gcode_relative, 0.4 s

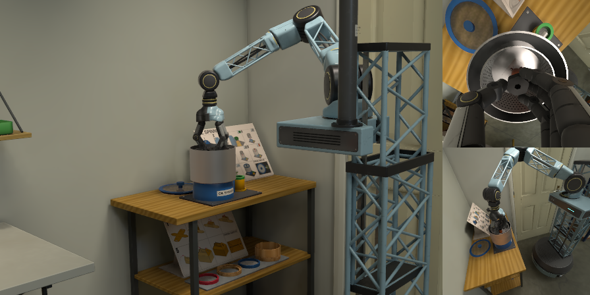R 703 -18 213, 1 -4 -100, -84 -55 2, 38, tips 0 -29 177, 30 14 175, 0 33 178, -30 15 176. Camera -914 1641 569, 68 -72 -15, -73 -68 -2

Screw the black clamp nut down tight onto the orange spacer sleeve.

G91 G1 X-0.2 Y-0.5 Z-2.7 A0.4 B-0.1 C0.0 S23.5
